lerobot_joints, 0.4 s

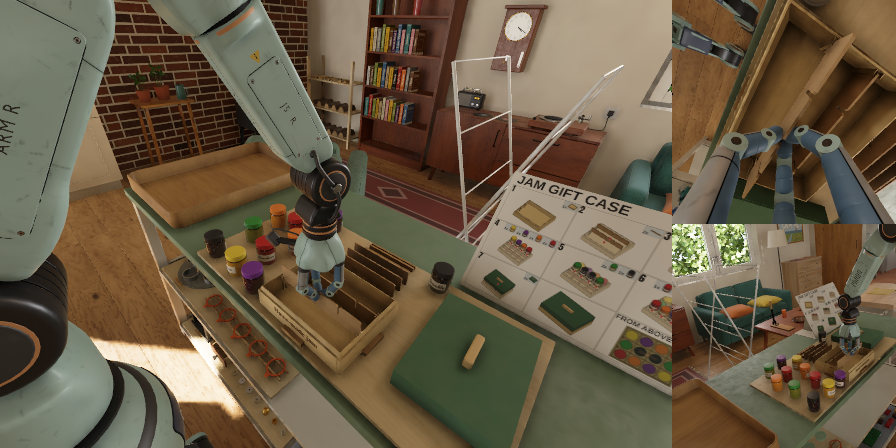R joints 10 16 126 2 30 -12, 362 -65 86, 0 0 -100, 100 -1 0, 0, tips 0 -9 146, 5 4 146, -5 4 146. Torso joints 283. Base. Camera 60 -373 533, 62 56 -55, 68 -73 4
{"j1.pos": 9.8, "j2.pos": 16.4, "j3.pos": 126.1, "j4.pos": 2.4, "j5.pos": 30.4, "j6.pos": -11.5, "grip.pos": 0, "thumb_x.pos": 0.0, "thumb_y.pos": -8.9, "thumb_z.pos": 145.9, "index_x.pos": 5.4, "index_y.pos": 3.6, "index_z.pos": 145.6, "middle_x.pos": -5.3, "middle_y.pos": 3.6, "middle_z.pos": 145.6, "t1.pos": 283.0, "forward.pos": 0.0, "left.pos": 0.0, "turn_left.pos": 0.0}

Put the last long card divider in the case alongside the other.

{"j1.pos": 9.9, "j2.pos": 20.2, "j3.pos": 126.7, "j4.pos": 2.8, "j5.pos": 26.1, "j6.pos": -12.0, "grip.pos": 18, "thumb_x.pos": 0.0, "thumb_y.pos": 15.0, "thumb_z.pos": 129.9, "index_x.pos": -17.6, "index_y.pos": -15.4, "index_z.pos": 124.6, "middle_x.pos": 18.8, "middle_y.pos": -15.3, "middle_z.pos": 123.5, "t1.pos": 283.0, "forward.pos": 0.0, "left.pos": 0.0, "turn_left.pos": 0.0}
